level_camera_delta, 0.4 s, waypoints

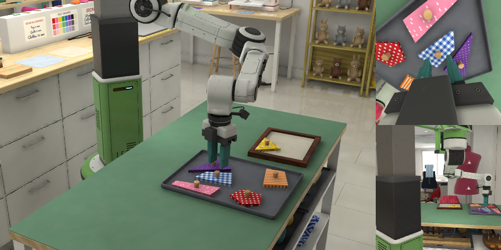R 95 643 1270, 0 100 1, -68 0 74, 36. Base. Camera 711, 0 38 92, 100 -1 0

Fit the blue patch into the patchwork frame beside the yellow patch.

R498527499500500500500 B500500500
